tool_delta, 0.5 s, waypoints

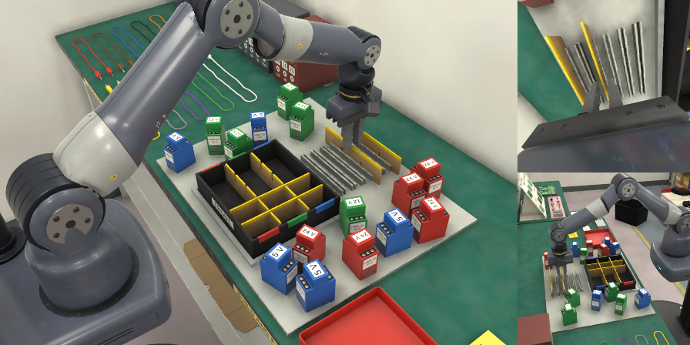R 157 687 887, 0 100 1, -85 1 -52, 17. Base. Camera 756, -5 65 76, 100 7 0

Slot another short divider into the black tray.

R501500520 B500500500
